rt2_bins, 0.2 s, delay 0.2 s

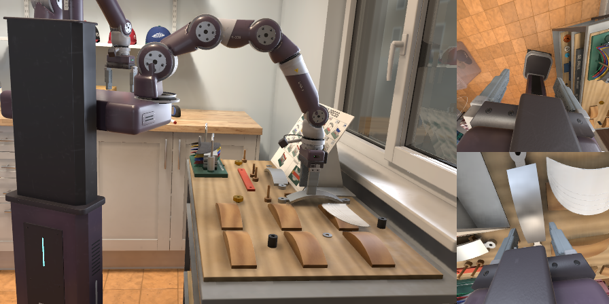R 207 -631 64, 0 1 -100, -91 -41 0, 66. L 393 129 290, 0 0 -100, 0 -100 0, 94. Base. Camera -1035 -738 455, 93 27 -24, 30 -95 6

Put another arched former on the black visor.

0 128 129 127 128 128 128 77 128 128 128 128 128 128 0 128 128 128
